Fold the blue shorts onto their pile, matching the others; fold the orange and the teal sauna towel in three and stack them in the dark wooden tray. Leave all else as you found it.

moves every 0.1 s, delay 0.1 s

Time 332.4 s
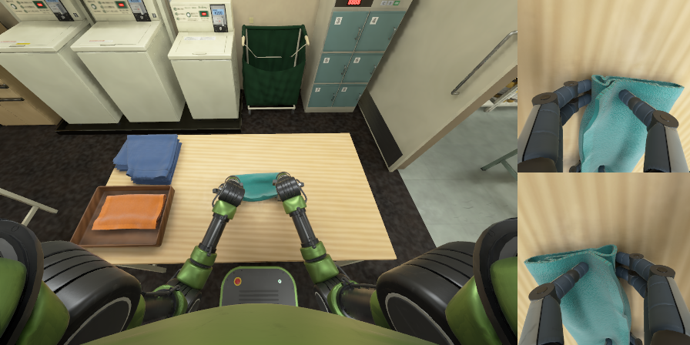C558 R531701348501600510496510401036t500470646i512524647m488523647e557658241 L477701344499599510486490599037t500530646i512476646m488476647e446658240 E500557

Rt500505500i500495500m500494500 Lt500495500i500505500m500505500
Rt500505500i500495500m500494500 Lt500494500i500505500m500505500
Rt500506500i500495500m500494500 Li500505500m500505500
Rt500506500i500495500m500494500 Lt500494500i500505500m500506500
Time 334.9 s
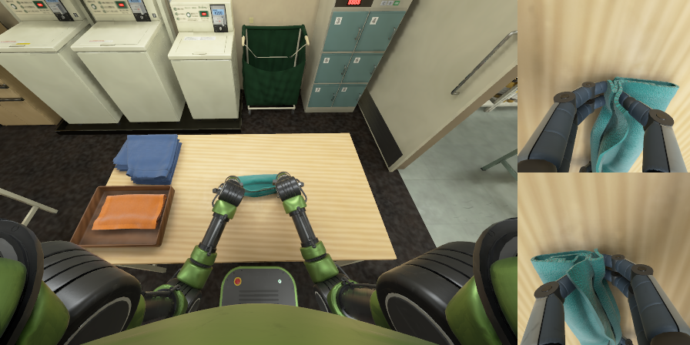C558 R531701348501600509496509400005t500478644i512501645m488500646e557658241 L477701344499600509486491599007t500522644i512498645m488498646e446658240 E500557

R500484505495501500500 L500485506495500500500
R500479507495501500500 L500479508495500499500
R500476507495501500500 L500477509495500499500
R500474508499501500500 L500475510499501499500
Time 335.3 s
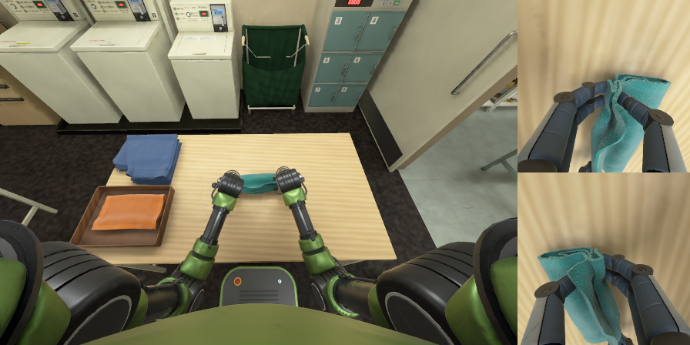C558 R531695350500600503495503400005t500479644i512501645m488500646e556658246 L477695347499600504486496599006t500521644i512498646m488498646e448658245 E500557

R500475509503501500500 L500476511504501500500
R500476509507501500500 L500476512507501500500
R501476510509501500500 L500476512509501500500
R501476510509501500500 L501476513509501500500
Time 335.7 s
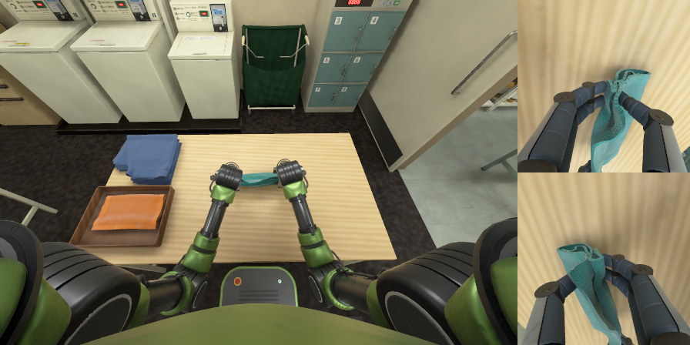C558 R531686353500600507494507400005t500479644i512501645m488500646e554658250 L477686351500600507487493599006t500521644i512498646m488498646e450658249 E500557

R501477510509501500500 L501476513509502501500
R500477510509501500500 L501476513509502501500
R501476509509501500500 L501476512509502500500
R501475508508501500500 L501476511508501500500
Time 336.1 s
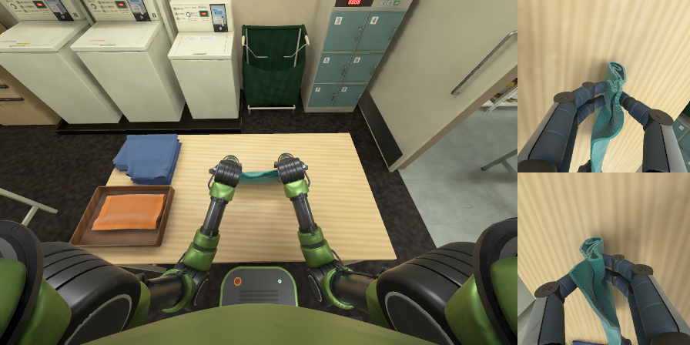C558 R531677358501598517493517402005t500479644i512501645m488500646e554657251 L478677356500598518489482598006t500521644i512498645m488498646e450658251 E500557

R501475507508501500500 L501476510508501500500
R500475507507501500500 L501476510507501501500
R500476506507502501500 L501475510507501501500
R500475506507502501500 L501474509507501501500
